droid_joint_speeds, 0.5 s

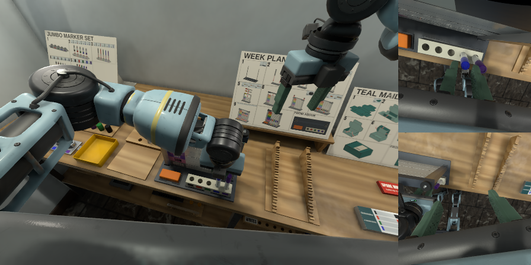R joints 121 42 -91 104 107 -99 51, 431 -200 381, 0 -1 -100, 21 -98 0, 80. L joints 101 7 -105 105 76 -75 91, 370 -43 154, 17 -4 -98, -19 -98 1, 24. Torso joints 502. Base. Head 4 48. Camera 112 5 626, 67 5 -74, 7 -100 0

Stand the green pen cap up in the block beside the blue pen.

[-0.01, 0.00, 0.00, 0.00, 0.00, 0.00, 0.00, 0.28, 0.14, 0.43, 0.01, 0.46, 0.05, -0.04, -0.01, 0.71, 0.001, 0.000, 0.000, 0.000, 0.00, 0.00]
